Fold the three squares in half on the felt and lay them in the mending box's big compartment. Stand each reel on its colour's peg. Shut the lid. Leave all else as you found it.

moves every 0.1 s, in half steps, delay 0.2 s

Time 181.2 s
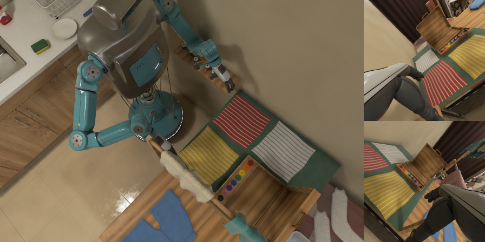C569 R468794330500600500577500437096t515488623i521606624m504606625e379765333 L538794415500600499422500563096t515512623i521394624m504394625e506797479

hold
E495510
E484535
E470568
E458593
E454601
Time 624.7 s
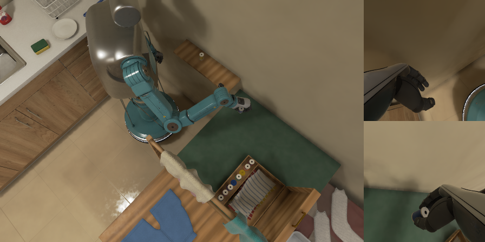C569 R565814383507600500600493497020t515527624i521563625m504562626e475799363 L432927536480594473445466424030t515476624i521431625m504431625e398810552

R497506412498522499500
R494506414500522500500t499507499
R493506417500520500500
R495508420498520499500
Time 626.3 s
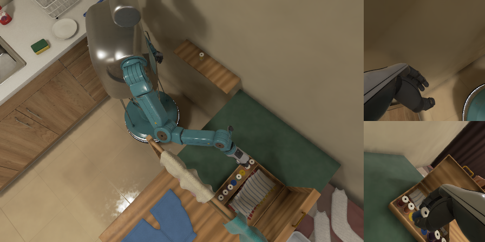C569 R558821316506600496579493439020t514527625i521563625m504562626e468793351 L432927536480594473445466424030t515476624i521431625m504431625e398810552

R489518447498506499500
R488520451499508502500
R490522454499508502500t501507498i500497500m500496498
R491522456500508500500
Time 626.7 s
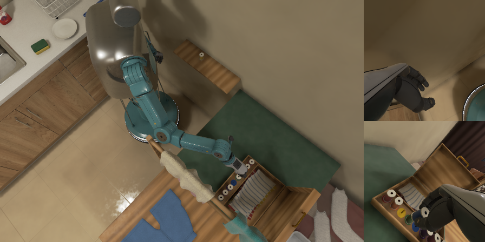C569 R556825304505600496575493435020t514527625i521563625m504562626e469790349 L432927536480594473445466424030t515476624i521431625m504431625e398810552

R490520460499506498500
R492512475498504499500
hold
hold
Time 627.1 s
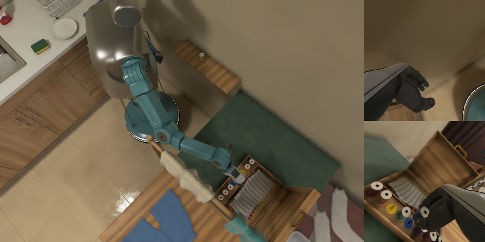C569 R554829296505600495572493431020t515527624i521563625m504562626e469789348 L432927536480594473445466424030t515476624i521431625m504431625e398810552

hold
R500508500
R502516499
R502518499
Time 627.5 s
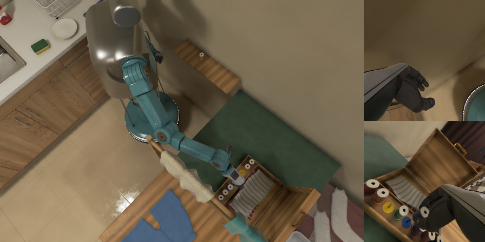C569 R554829296505600495572493431020t515527624i521563625m504562626e469789348 L432927536480594473445466424030t515476624i521431625m504431625e398810552

R501516498
R500514500
R500514500
R500514500
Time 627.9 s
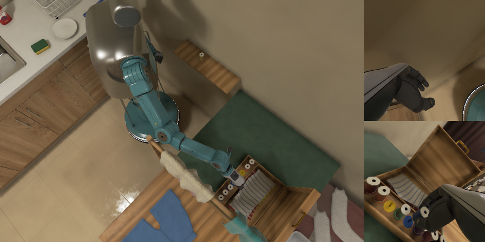C569 R554833296505600495572493431020t515527624i521563625m504562626e470789349 L432927536480594473445466424030t515476624i521431625m504431625e398810552

R500514500
R500514500
R500514500
R502512501
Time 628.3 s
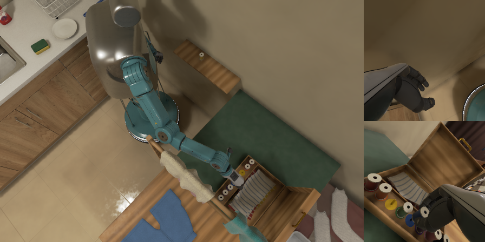C569 R554836296505600495572493431020t515527624i521563625m504562626e470790350 L432927536480594473445466424030t515476624i521431625m504431625e398810552

R500512500
hold
hold
hold
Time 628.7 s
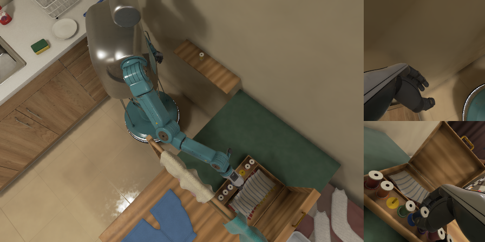C569 R554839296505600495572493431020t515527624i521563625m504562626e471790350 L432927536480594473445466424030t515476624i521431625m504431625e398810552

R500506500
R500512500
R502514501
R500512500
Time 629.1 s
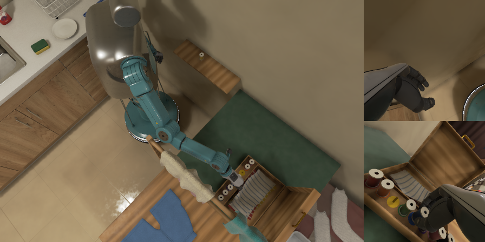C569 R554840296505600495572493431020t515527624i521563625m504562626e471790351 L432927536480594473445466424030t515476624i521431625m504431625e398810552

R500508500
hold
hold
Rt500505499m501498499
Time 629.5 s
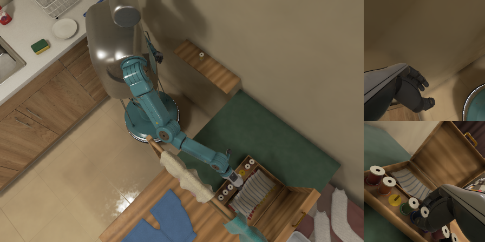C569 R554842296505600495572493431020t515527624i521563625m504562626e471790351 L432927536480594473445466424030t515476624i521431625m504431625e398810552

Rt500502500i500499500m500499500
Rt500499500i500501500m500501500
Rt500499500i500502500
Rt500498500i500502500m500502500
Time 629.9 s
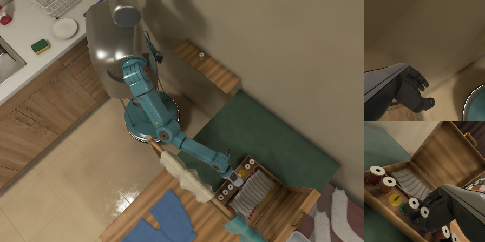C569 R554842296505600495572493431022t515526625i521563626m504563626e471790351 L432927536480594473445466424030t515476624i521431625m504431625e398810552

Rt500498500i500503500m500503500
Rt500495500i500507500m500507500
Rt500495500i500508500m500508500
Rt500497500
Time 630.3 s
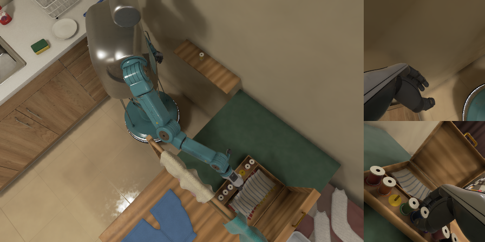C569 R554842296505600495572493431028t515524625i521567626m504567626e471790351 L432927536480594473445466424030t515476624i521431625m504431625e398810552

Ri500502500
hold
Rt501500500
R500498500
R500486500
R500474500
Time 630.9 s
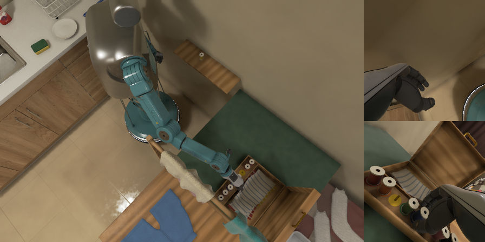C569 R554842296505600495572493431037t515521624i521573626m504573626e471790351 L432927536480594473445466424030t515476624i521431625m504431625e398810552

R500470500
R500470500
R500470500
R500472500
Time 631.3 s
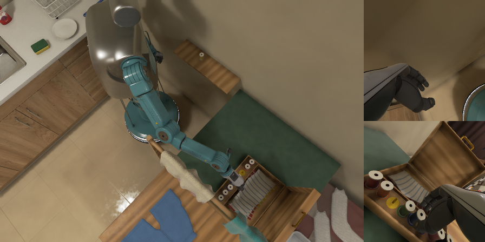C569 R554836296505600495572493431037t515521624i521573626m504573626e470790350 L432927536480594473445466424030t515476624i521431625m504431625e398810552

R500482500
hold
hold
hold
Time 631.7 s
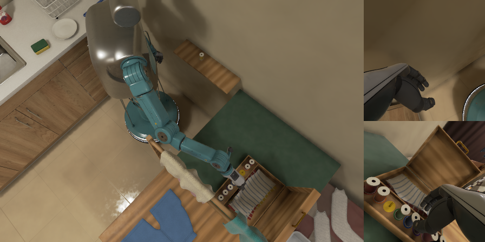C569 R554832296505600495572493431037t515521624i521573626m504573626e470789349 L432927536480594473445466424030t515476624i521431625m504431625e398810552

R514486525500498500500
R526472550500496500500
R531466562500496500500
R528468564500496500500
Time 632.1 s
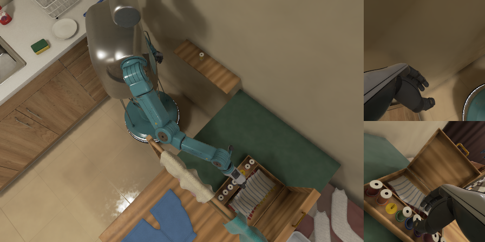C569 R558828303505600495573493432037t515521624i521573626m504573626e471790350 L432927536480594473445466424030t515476624i521431625m504431625e398810552

R525474567500494500500
R523476568500492500500
R523480570500484500500
R520482574498476499500
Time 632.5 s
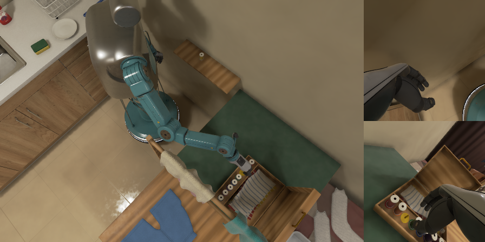C569 R563823315505600494576492435037t515521624i521573626m504573626e473792353 L432927536480594473445466424030t515476624i521431625m504431625e398810552

R516482581498472499500
R514482587498470501500
R513484590498470501500
R512484594498470499500t500499500i500501500m500501500
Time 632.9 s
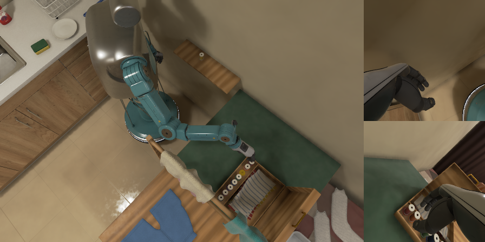C569 R567819332506600494587491452037t515521624i521573626m504573626e473794356 L432927536480594473445466424030t515476624i521431625m504431625e398810552

R508484600498470499500
R506484601498470499500
R502486602498472501500
R499486603498472501500
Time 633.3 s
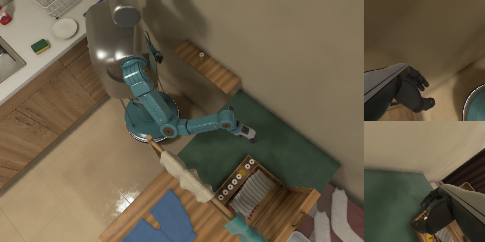C569 R569815353508599493596490472038t515520624i521574626m504574626e474796359 L432927536480594473445466424030t515476624i521431625m504431625e398810552

R497488605498470501500
R495488602498470499500
R491488601498470499500
R488490598498470501500t500499500i500501500m500501500
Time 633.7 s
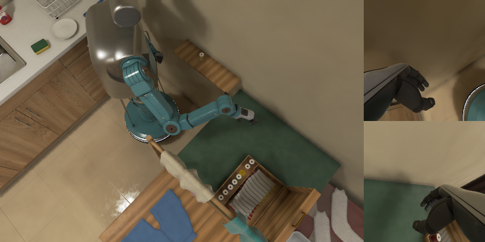C569 R568812376509599492599490494039t515520624i521574626m504574626e477798364 L432927536480594473445466424030t515476624i521431625m504431625e398810552

R485492595498470501500
R481492592498472499500
R477492587498472499500
R474494582498470501500
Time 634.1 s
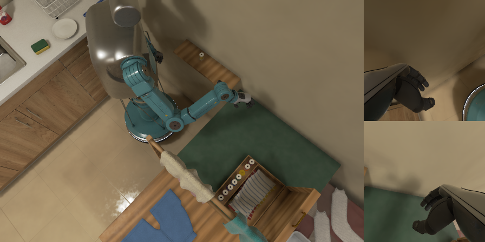C569 R565810397511599492598490516040t515519624i521574626m504574626e479799369 L432927536480594473445466424030t515476624i521431625m504431625e398810552

R470496575498470501500
R467496568498470499500
R463498562498466499500
R459500559500464500500
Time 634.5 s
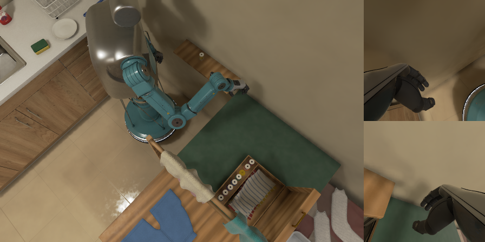C569 R558809415513599492591491540040t515519624i521575626m504575626e480800372 L432927536480594473445466424030t515476624i521431625m504431625e398810552

R458500557502462501500
R456498556501462502500
R451498557499462502500
R451498557500462500500
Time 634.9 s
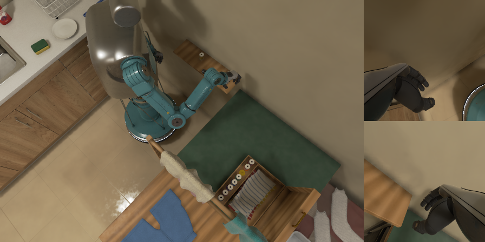C569 R550809426515599496579491561040t515519624i521575626m504575626e479801372 L432927536480594473445466424030t515476624i521431625m504431625e398810552

R451500557500462500500
R451500557502462501500
R450500555501462502500
R450498555499462502500
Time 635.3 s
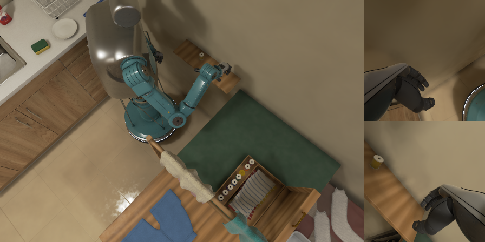C569 R540809439516599500558491581040t515519624i521575626m504575626e480802374 L432927536480594473445466424030t515476624i521431625m504431625e398810552

R454498554500462500500
R457500553502462501500
R457500551502462501500
R460500549500462500500e511502530
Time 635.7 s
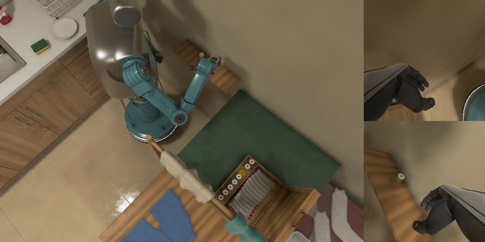C569 R530809451515599504533491594040t515519624i521575626m504575626e482802377 L432927536480594473445466424030t515476624i521431625m504431625e398810552

R465500546499462502500
R469500547499464502500
R473500545500470500500
R474502543502478501500
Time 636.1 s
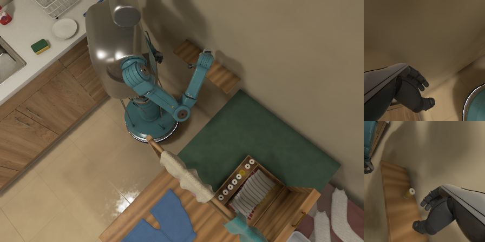C569 R522809461513599507506492599040t515519624i521575626m504575626e485801384 L432927536480594473445466424030t515476624i521431625m504431625e398810552

R478506542502482501500
R480508542500480500500
R483512541500480500500
R485514540500482500500
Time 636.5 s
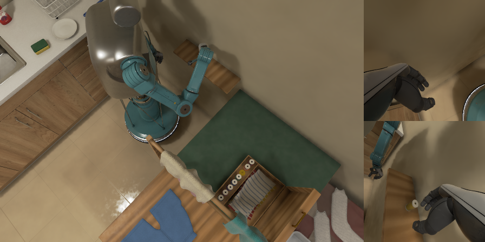C569 R517810471511599510490491599040t515519624i521575626m504575626e487801390 L432927536480594473445466424030t515476624i521431625m504431625e398810552

R489512541500482500500
R492512537500484500500
R494508521500490500500
hold
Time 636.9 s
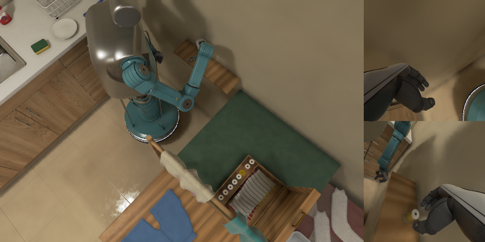C569 R514813480510599511476492597040t515519624i521575626m504575626e489801397 L432927536480594473445466424030t515476624i521431625m504431625e398810552

R500500500
hold
R500502500
R500510500
R500518500
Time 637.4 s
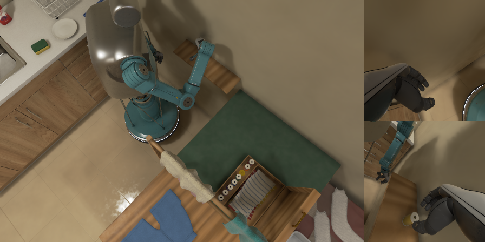C569 R514813480510599511475492597040t515519624i521575626m504575626e489801397 L432927536480594473445466424030t515476624i521431625m504431625e398810552

R501522498
R501524498
R500524500
R500524500
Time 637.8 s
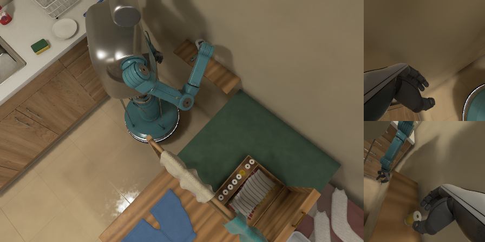C569 R514817480510599511475492597040t515519624i521575626m504575626e487802396 L432927536480594473445466424030t515476624i521431625m504431625e398810552

R500522500
R500522500
R500514500
hold
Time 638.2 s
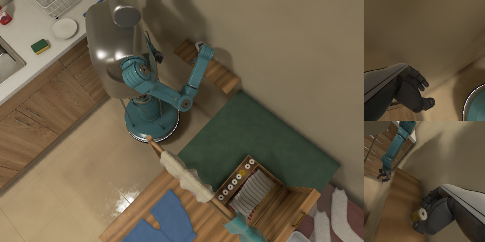C569 R514822480510599511475492597040t515519624i521575626m504575626e485803396 L432927536480594473445466424030t515476624i521431625m504431625e398810552

hold
Rt500506500i500494500m501494500
hold
Ri500494500m500494500
Rt500504500i500494500m500494500
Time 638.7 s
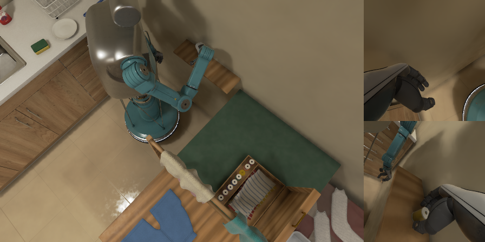C569 R514823480510599511475492597032t515523624i521570626m504570626e485803395 L432927536480594473445466424030t515476624i521431625m504431625e398810552

Rt500504500i500494500m500494500
Rt500504500i500493500m500493500
Rt500502500i500493499m500493499
Rt500503499i500497499m500498499
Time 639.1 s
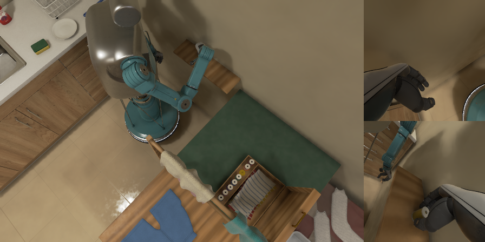C569 R514823480510599511475492597023t515527625i521565626m504564626e485803395 L432927536480594473445466424030t515476624i521431625m504431625e398810552

Rt501508498i499497498
Rt501513496i499496498m500499498
Rt501511497
Ri500493499m500496499
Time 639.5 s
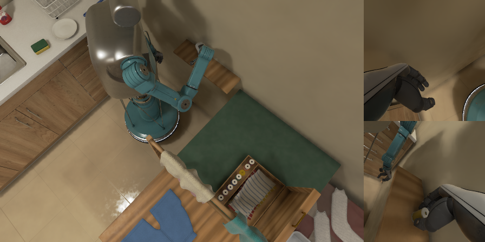C569 R514823480510599511475492597021t515527624i521563625m504563626e485803395 L432927536480594473445466424030t515476624i521431625m504431625e398810552

Rt500506499i500495499m500496499
hold
hold
R501490498m500497499
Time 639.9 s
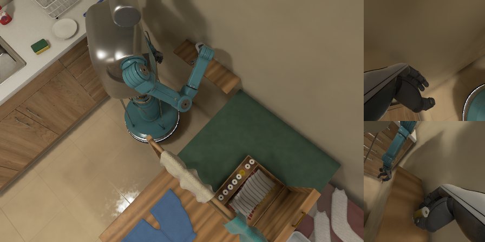C569 R514823480510599511475492597021t515527624i521563626m504563626e485803396 L432927536480594473445466424030t515476624i521431625m504431625e398810552

R499478496
R500474494
R499476489500502500500
R506474471500510500500e496502482
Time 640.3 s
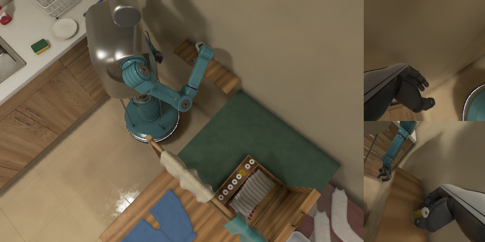C569 R514819479510599511475492597021t515527624i521563625m504563626e486802395 L432927536480594473445466424030t515476624i521431625m504431625e398810552

R515474450500520500500
R524480434500526500500
R532486428500528500500t500509498
R535492433499532502500t500508498
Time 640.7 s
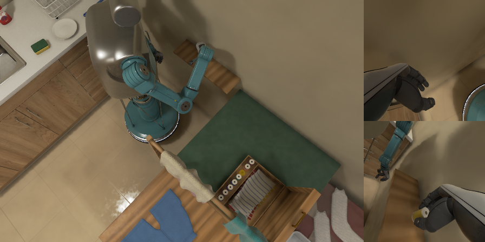C569 R516815472511599510485491599021t515527624i521563625m504563626e485803388 L432927536480594473445466424030t515476624i521431625m504431625e398810552

R535496441499534502500
R535500445500534500500
R537500448500536500500
R537502448500536500500
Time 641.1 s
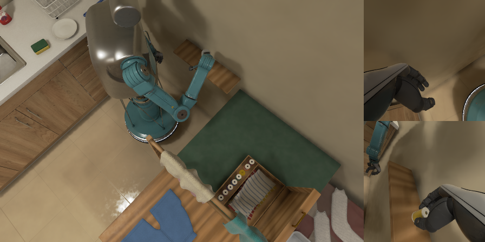C569 R524813456513599507512491599020t515527624i521563625m504563626e482802379 L432927536480594473445466424030t515476624i521431625m504431625e398810552

R536500450500534500500
R538500452498534499500e485502486
R540500453498536499500
R540500453500536500500
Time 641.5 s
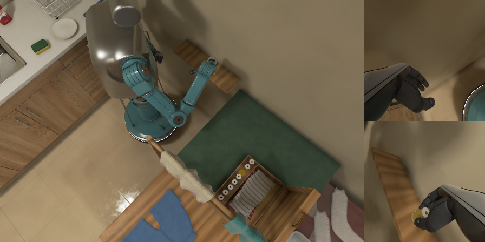C569 R532813445514599504537491592020t515527624i521563625m504563626e478802373 L432927536480594473445466424030t515476624i521431625m504431625e398810552

R540500453500536500500
R540500453498536499500
R540500453499536498500
R537500454501534498500
